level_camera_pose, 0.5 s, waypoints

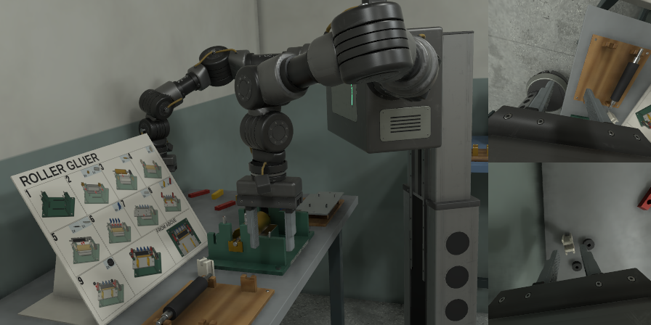R -292 452 1699, -1 100 1, 100 1 -7, 39. L 28 366 976, 0 100 0, -93 0 37, 58. Base. Camera 527, -1 21 98, 100 7 0
R427613675499600501600501493039 L507591494500600500407500537058 B500500500

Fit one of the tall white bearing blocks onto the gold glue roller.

R426623675500600500600500492039
